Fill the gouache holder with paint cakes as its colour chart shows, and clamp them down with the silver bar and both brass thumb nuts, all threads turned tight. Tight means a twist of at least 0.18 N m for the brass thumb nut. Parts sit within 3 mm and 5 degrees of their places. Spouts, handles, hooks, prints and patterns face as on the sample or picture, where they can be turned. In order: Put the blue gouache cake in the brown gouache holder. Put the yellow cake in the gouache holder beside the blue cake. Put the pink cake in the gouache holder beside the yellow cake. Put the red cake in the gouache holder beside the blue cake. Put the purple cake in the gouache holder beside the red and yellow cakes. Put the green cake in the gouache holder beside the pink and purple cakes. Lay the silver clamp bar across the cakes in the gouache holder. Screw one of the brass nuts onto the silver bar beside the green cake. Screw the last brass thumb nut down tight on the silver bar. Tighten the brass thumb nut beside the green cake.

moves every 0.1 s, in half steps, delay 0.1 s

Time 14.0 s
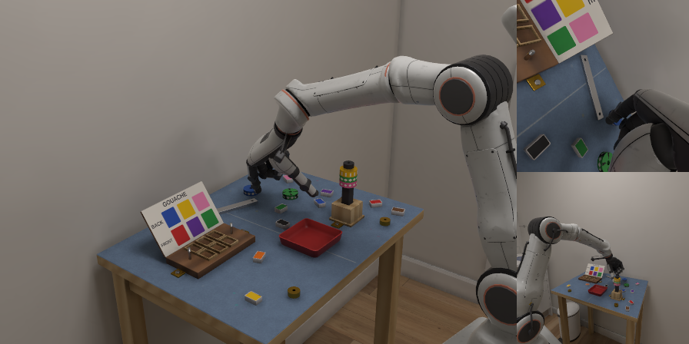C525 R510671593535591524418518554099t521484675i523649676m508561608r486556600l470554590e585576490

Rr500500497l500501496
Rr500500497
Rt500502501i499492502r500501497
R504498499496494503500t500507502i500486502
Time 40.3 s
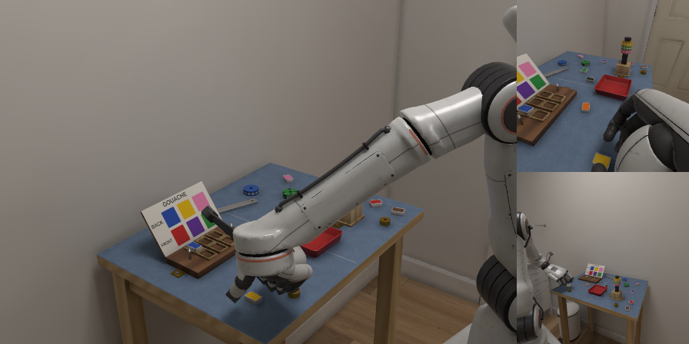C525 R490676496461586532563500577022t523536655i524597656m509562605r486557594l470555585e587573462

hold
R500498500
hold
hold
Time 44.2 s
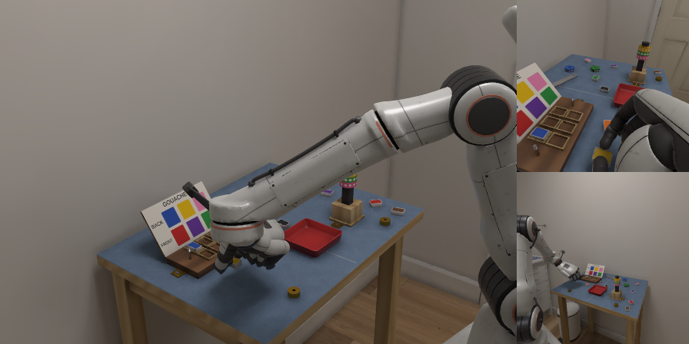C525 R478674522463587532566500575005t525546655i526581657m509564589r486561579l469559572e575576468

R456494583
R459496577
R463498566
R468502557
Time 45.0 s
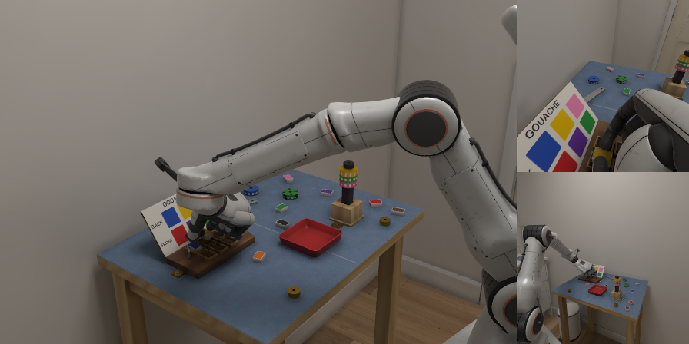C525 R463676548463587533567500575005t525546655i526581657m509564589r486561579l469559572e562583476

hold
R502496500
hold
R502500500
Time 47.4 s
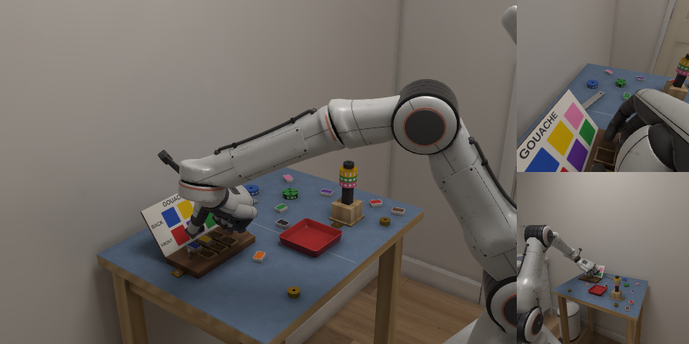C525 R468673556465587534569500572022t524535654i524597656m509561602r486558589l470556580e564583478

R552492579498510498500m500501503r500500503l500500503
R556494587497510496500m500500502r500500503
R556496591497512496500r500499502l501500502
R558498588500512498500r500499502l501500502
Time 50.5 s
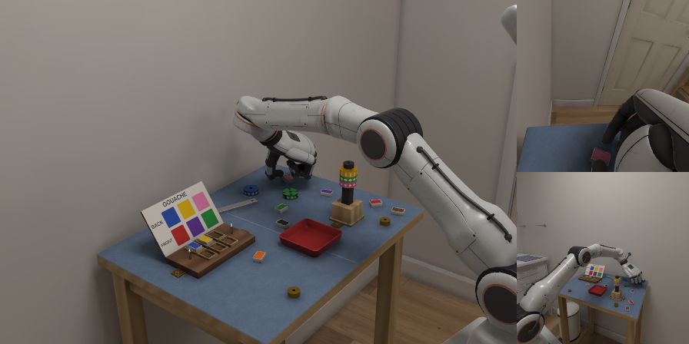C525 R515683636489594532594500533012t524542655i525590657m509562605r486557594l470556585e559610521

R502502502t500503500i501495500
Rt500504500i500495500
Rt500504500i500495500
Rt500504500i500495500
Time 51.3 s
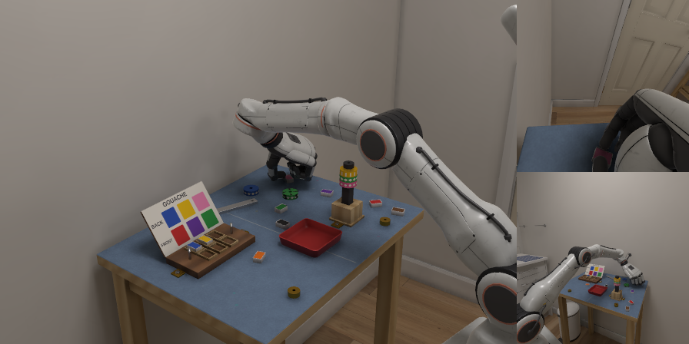C525 R516684637489594532594500533004t524546655i526582657m509562605r486557594l470556585e559610521

R502468498t500506497i501494496m500499495r500500496l501500496
R502464498i501494497m500500495r500500496l501501496
R502476500t500507498i501493497m500500495r500500496l501501496
R502492500t501507498m500500495r500500496l501501496
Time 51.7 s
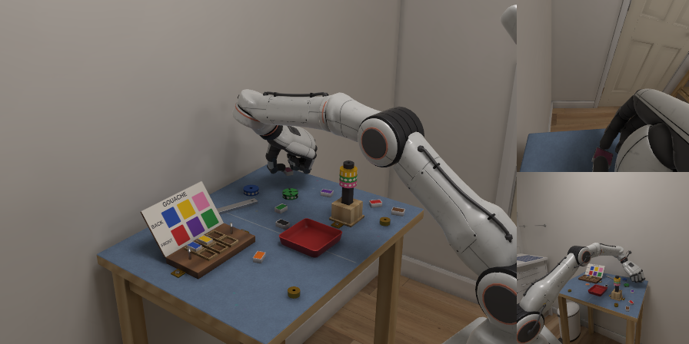C525 R516677636489594532594500533004t524546655i526581657m509562599r486557588l470556580e560609521

Rm500500496r499501496
Ri501494497m500500496r499501496l500501497
R499496496m500500496r500501496l500501497
R491492481500496502500m500500496r500501496l500501497
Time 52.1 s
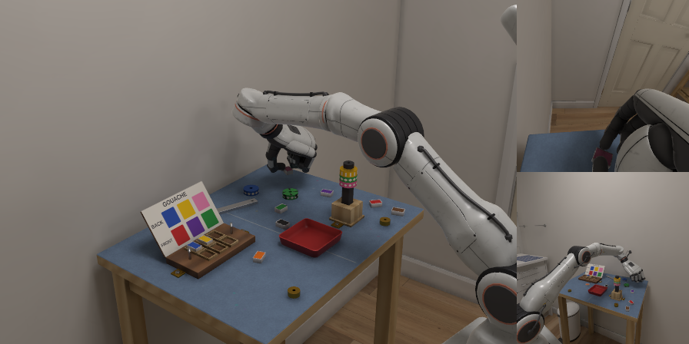C525 R516677636489594532594500533004t524546655i526581657m509561593r486558583l470558575e560609521

R482486462500490502500
R471482442502486500500m500502498r499502498l500501498
R463484427500486500500
R455484414500484500500
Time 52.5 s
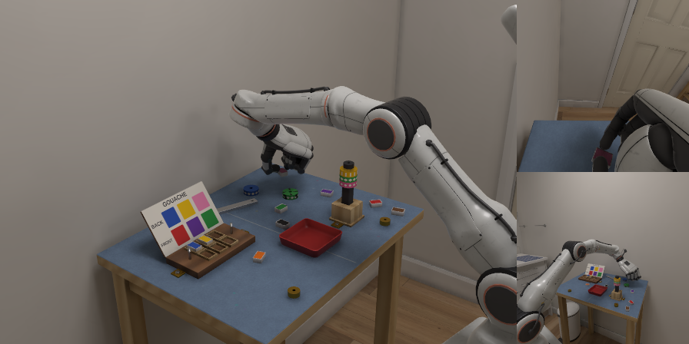C525 R510675627486594532591500541004t524546655i526581657m509563590r486559581l469559573e561602515

R454484412500484500500m500501499r500502499
R452484408498484500500
R450486406498484500500
R452486408498486500500
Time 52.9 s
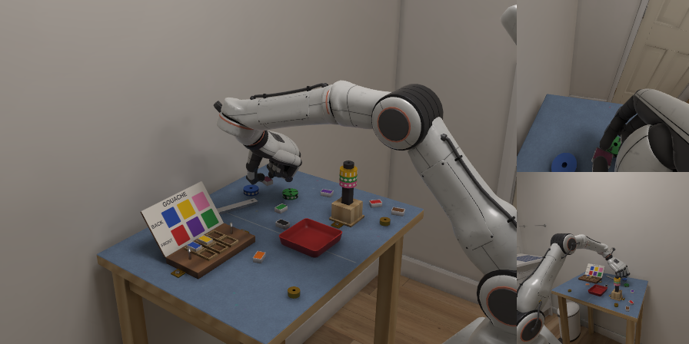C525 R497671605482594530585500553005t524546655i526581657m509564589r486561580l469559572e563591500

R452488410498486498500
R452490408498484500500
R452492408498484500500
R452492410498484500500
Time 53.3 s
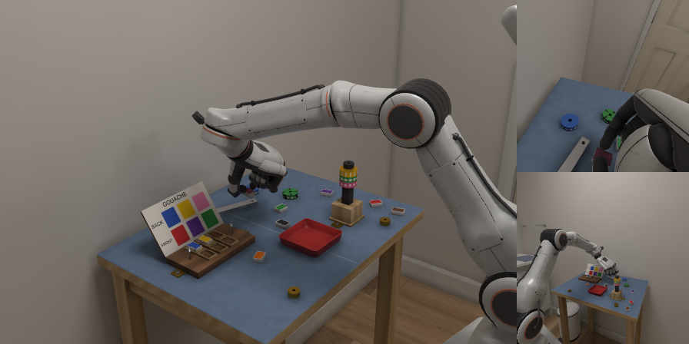C525 R486670584479594528578499562005t524546655i526581657m509564589r486561580l469559572e563586491

R450496410498484500500
R453500414498484500500
R455504418498484500500
R463510429498486500500
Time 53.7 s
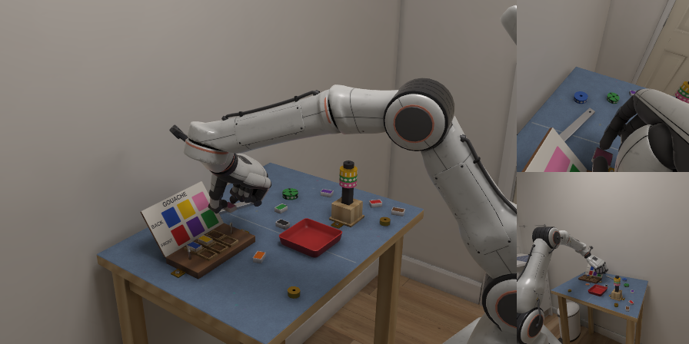C525 R474670565476594525570499571005t524546655i526581657m509564589r486561580l469559572e563584483

R471516442498488502500
R480522463498490502500
R489524477498492500500
R496518488498494500500
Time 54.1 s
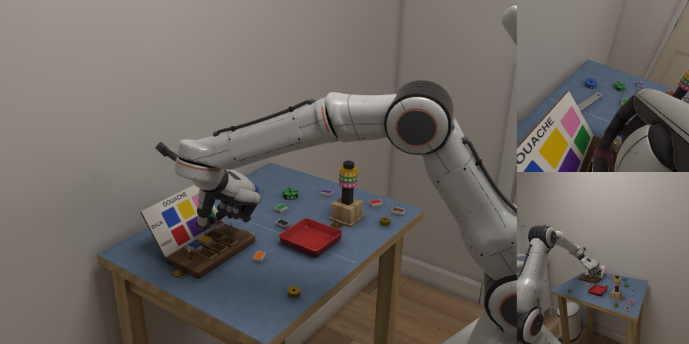C525 R469675556474594522565499576005t524546655i526581657m509564589r486561580l469559572e561585481

hold
hold
hold
hold
hold
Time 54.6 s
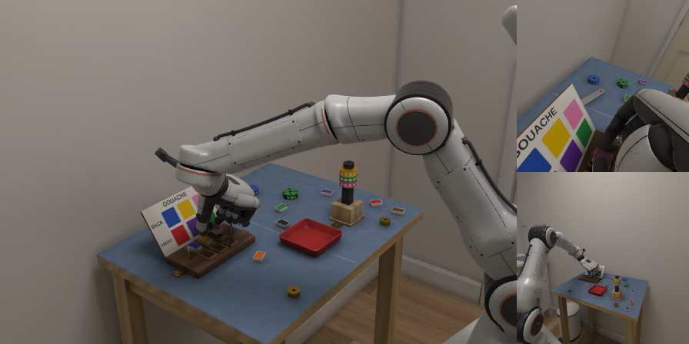C525 R469676555474594522564500577005t524546655i526581657m509564589r486561580l469559572e562584480

hold
R502502502
R502506502
R504506501
R504506499
R502506500
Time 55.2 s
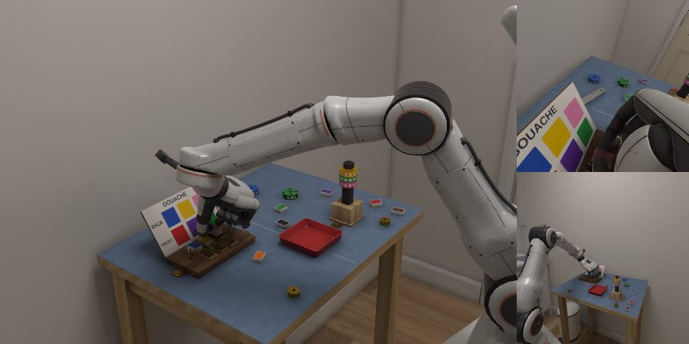C525 R469677555474594522564500577005t524546655i526581657m509564589r486561580l469559572e561585481

R502506500
R502504500
R504504499
hold
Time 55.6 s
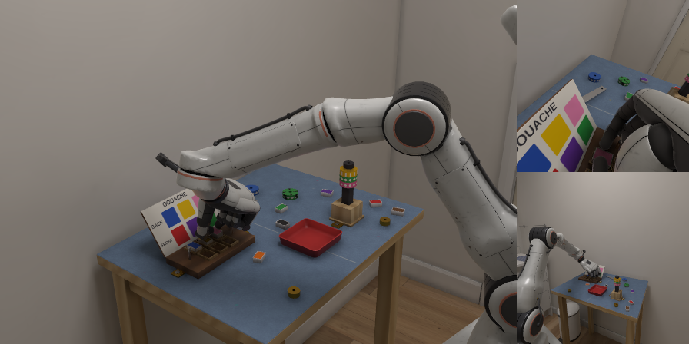C525 R469679555474594522564500577005t524546655i526581657m509564589r486561580l469559572e561585481

hold
hold
R502496500t501506497i501496498
R502494500t500502499i500499499
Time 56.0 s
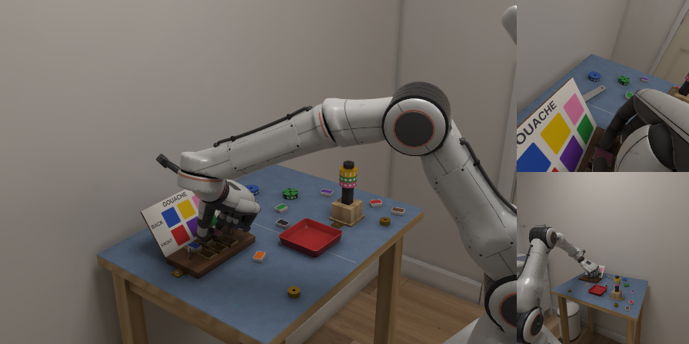C525 R469679555474594522564500577005t524546655i526581657m509564589r486561580l469559572e561585481

R502490500t500499500i500501500
R502486500t500498500i500501500
R502480500t500497500i500502500
R502476500t500495500i499508500m500499505r500499502l501498503
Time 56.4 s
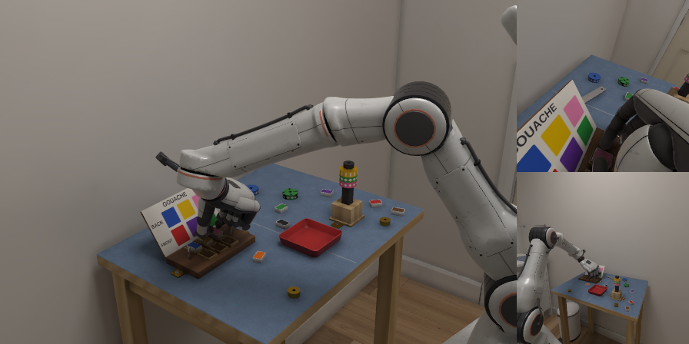C525 R469677555474594522564500577007t525545655i526582657m509564589r486561580l469559572e561584481

R504464499t499491500i498513500m500498510r500500505l501496504
R506450501502498500500t499492500i498512500m500497511r500498505l501498507
R515434504502496502500t499496500m499500509r500497509l500499505
R522422509500494502500t500499500m499500506l500500503
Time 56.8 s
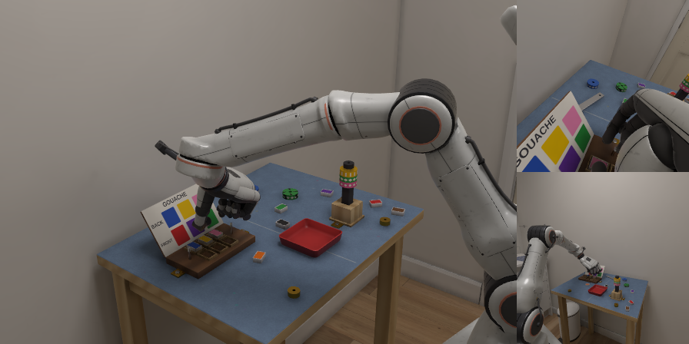C525 R469668555473594522563500578021t524536655i524595657m509561600r486559585l470556578e566582479

R537416515500492502500m500501504r500499506l500500502
R551416519502488502500l501500502
R566426522502486502500r500500503l501500502
R577436527500486502500m500500501l501500503
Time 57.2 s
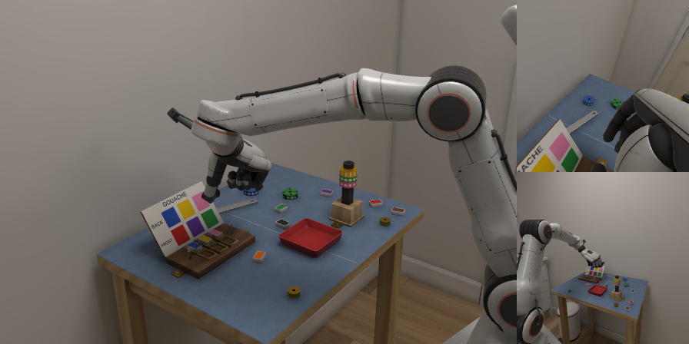C525 R478650559470593521557500582022t524536655i524597657m509562605r486557592l470556581e580575477

R587448529500486502500
R591458529502486502500l500500502
R596468530503484504500
R598476530503484504500
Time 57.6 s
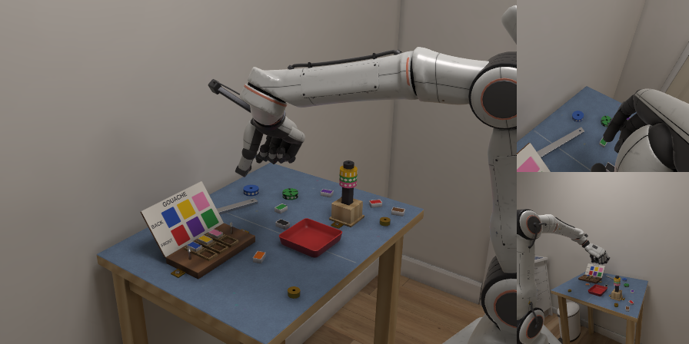C525 R496640565466592518546500589022t524536655i524597657m509562605r486557594l470556584e600571470

R603482529502484502500
R603488527502486502500
R605494527502486502500
R603498525502484502500
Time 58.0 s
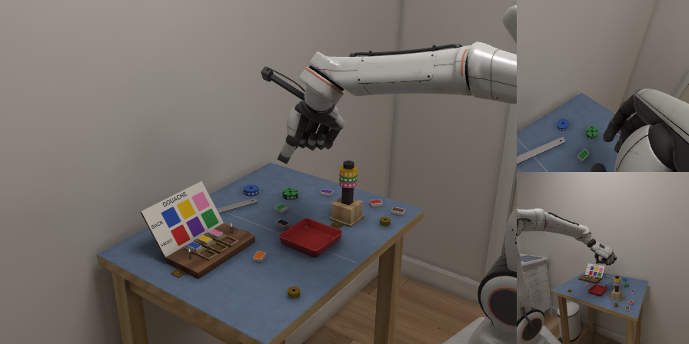C525 R518637571461591514535500594022t524536655i524597657m509562605r486557594l470556584e615571459

R601504523500484502500
R601508523501484504500
R599514524501484504500
R592516521502486502500
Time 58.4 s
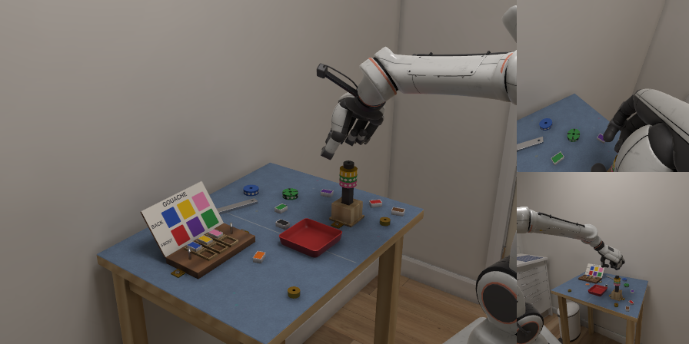C525 R540638576457590509522501598022t524536655i524597657m509562605r486557594l470556584e618573447

R586520519502486502500
R577522517500486502500
R578528519500486502500
R574534519500486502500
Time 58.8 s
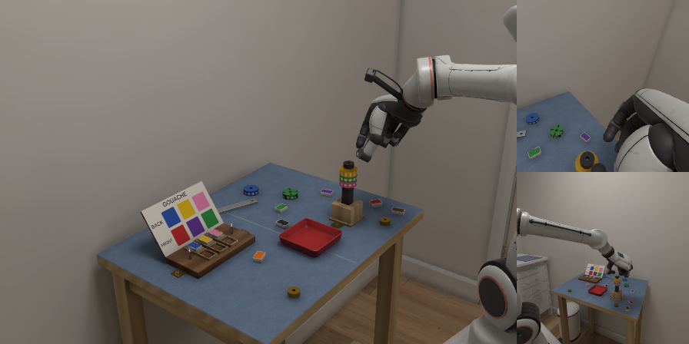C525 R559642580454589505511500599022t524536655i524597657m509562605r486557594l470556584e612573444

R572540520500486502500
R566552522500484502500
R559568528500482502500
R539582529501484504500
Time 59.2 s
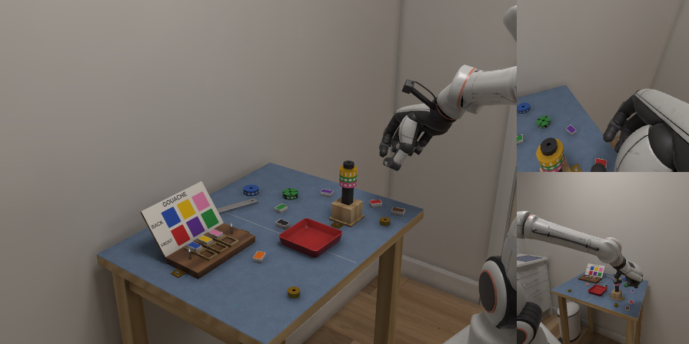C525 R574653585452588499499500600022t524536655i524597657m509562605r486557594l470556584e607571455

R514582526502488502500
R495576523502490500500
R481564519500494500500
R476548514500496500500
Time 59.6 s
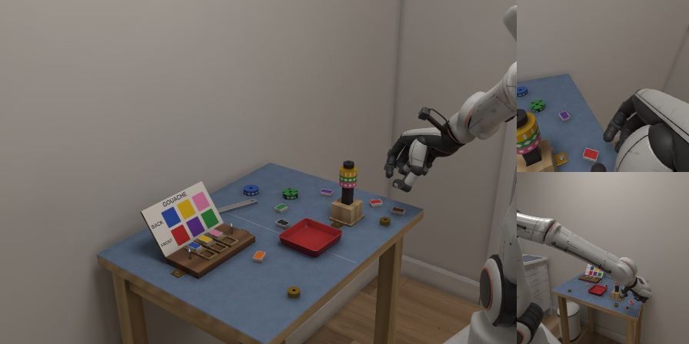C525 R577670590450587494489500599022t524536655i524597657m509562605r486557594l470556584e608570471

R475536510502498500500
R484518504
R494506499
R500498498
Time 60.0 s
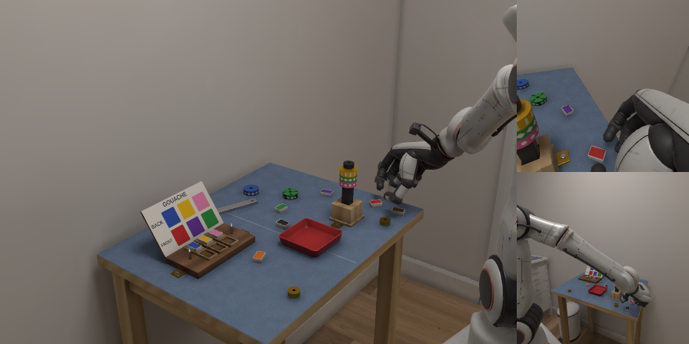C525 R573677592450587494488500599022t524536655i524597657m509562605r486557594l470556584e608570475

hold
hold
hold
R498498500
hold
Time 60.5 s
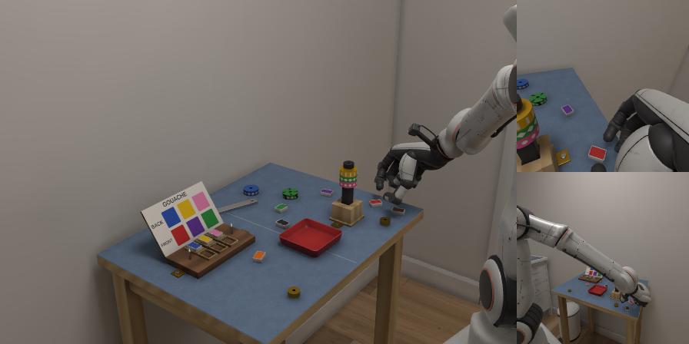C525 R573677592450587494488500599022t524536655i524597657m509562605r486557594l470556584e608570475

R498500498
hold
hold
hold
R496512513t501505500i501494500
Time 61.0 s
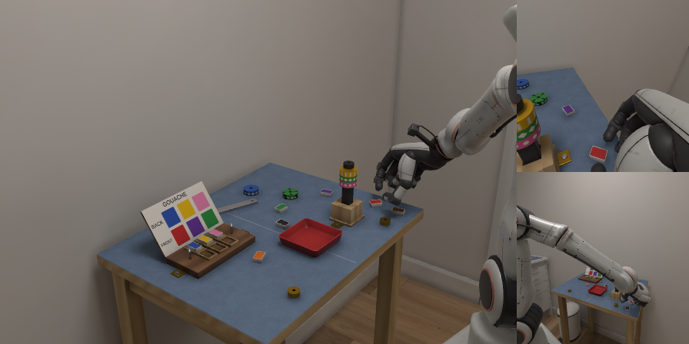C525 R572677592450587494488500599022t524536655i524597657m509562605r486557594l470556584e608570474

R490524526500502500500
R487528518i501494500
R486524504t500502500i501494500
R490518498t500502500i501494500
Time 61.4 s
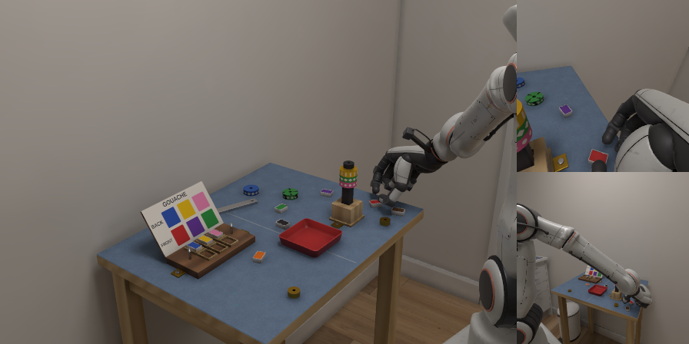C525 R570682596450587494489500599014t525541655i525591657m509562605r486557594l470556584e608571481

R494512499t500502500i501494500
Rt500503500i500494500
Rt500504500i500494500
Rt499504500i500494500
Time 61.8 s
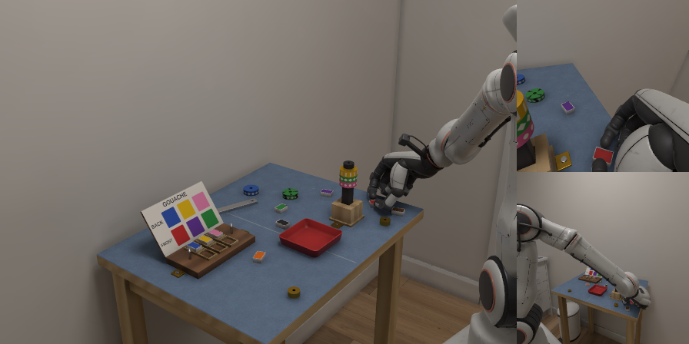C525 R569684596450587494489500599007t525544655i526583657m509562605r486557594l470556584e608572482

R500500500t500505499i501494499
R500500502t500501499i500498499
R500498500t501503498i501497498m500500498r500500498l501500499
R500492500t500506497i501495496m500499495r500500496l501501496
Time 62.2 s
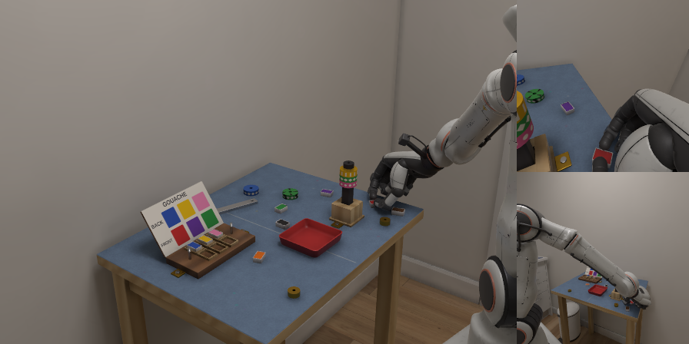C525 R569684596450587495489500599004t525545655i526580658m509562605r486557594l470556584e608572482

R500482500i501494496r500500496
R500472500t500508497i501493497m500500495r500500496l501501496
R500464498t501508497m500500495r500500496l501501497
R502474498t501506498i501494498r500500496l501501497
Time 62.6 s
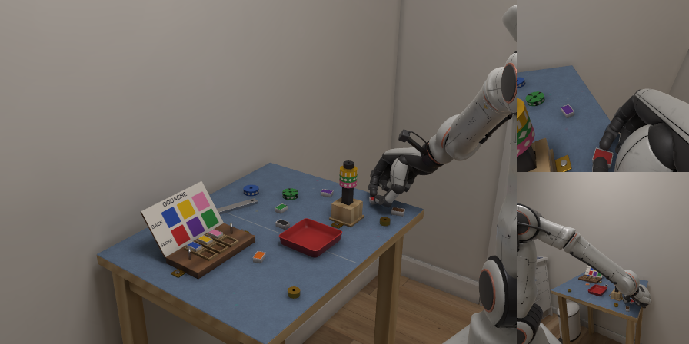C525 R569680596450587495489500599004t524545655i526580657m509561599r486557589l470557580e608571479

Rt501505498i501495498m500500496r500501496l500501497
R500500500m500500496r499501496l500500497
Ri501496498m500501497l500501498
R500494500m500501499r499502498l500500499
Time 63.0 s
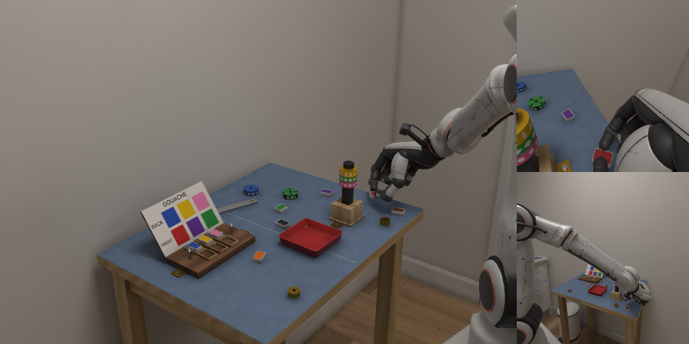C525 R569678596450587495489500599004t524545655i526580658m509561594r486558584l470558576e608571478

R500476498i500496498m500501501r500502500l500500501
R500452498
R498428498
R492416499i501495497l501500500
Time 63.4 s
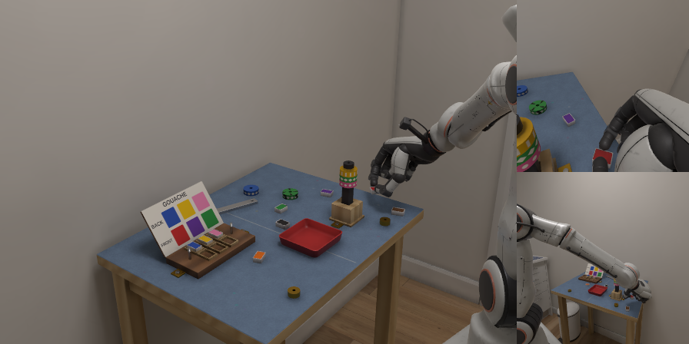C525 R569671596450587495489500599005t524545655i526580658m509563594r486560584l469558576e608570473

R477406497500502500500t501506498i501494497m500501499r500500498l501500499
R461404496500508500500m500501497r499501497l500501497
R442422491500514500500t501507497i501493497m500501497r499501497
R427444485500518500500t501508497m500500497r500501497l500501498
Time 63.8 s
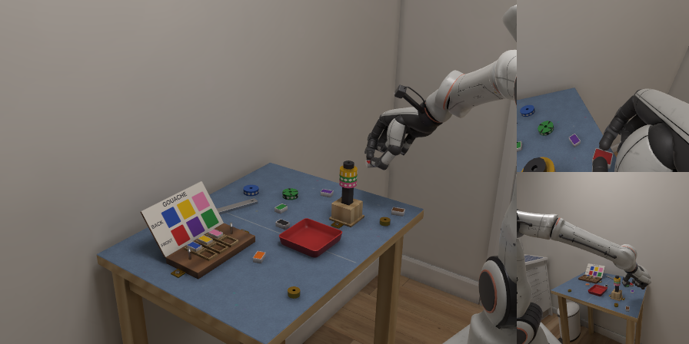C525 R563651596450587497494499600005t524545655i526580657m509564592r486560582l469559574e608570464

R422464481498518500500i501493496m500500498r500501498
R424476479500518500500
R426486479500518502500
R428492476500516502500
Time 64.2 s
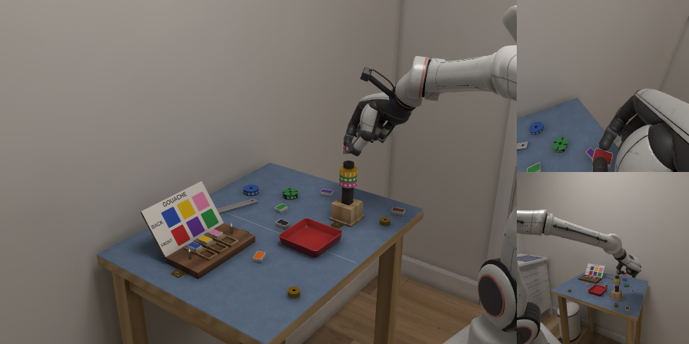C525 R546643592451587504508500600005t525545655i526580657m509564589r486561580l469559573e610570459

R429498474500516500500
R427500471500516500500
R425504469500516502500
R422506465500518502500
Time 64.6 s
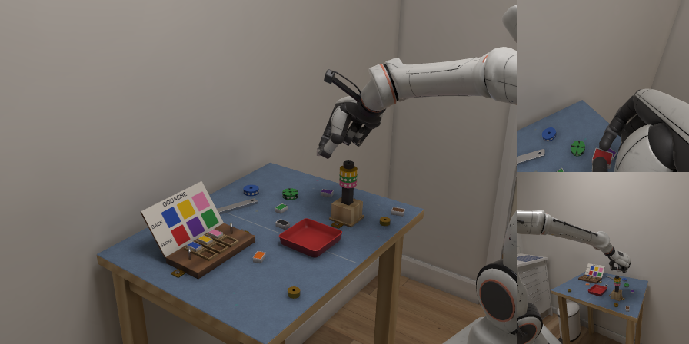C525 R529643587451587510519500598005t525545655i526580657m509564589r486561580l469559573e611570460

R419510460500518502500
R414512454500518502500
R409518447500520500500
R409520443500520500500
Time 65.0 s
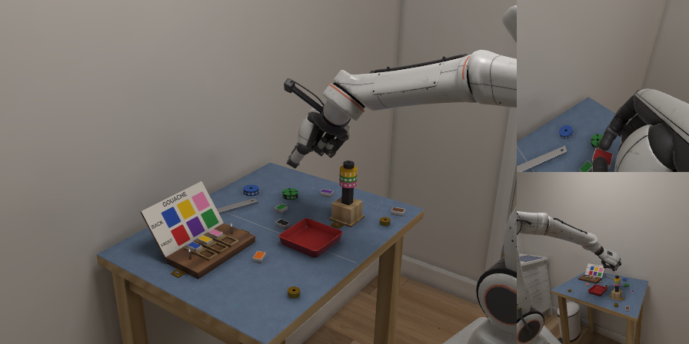C525 R513645579452586516531500595005t525545655i526580657m509564589r486561580l469559573e609570464

R412524442498518502500
R416526438498516502500
R419530435498516500500
R423530433498516500500
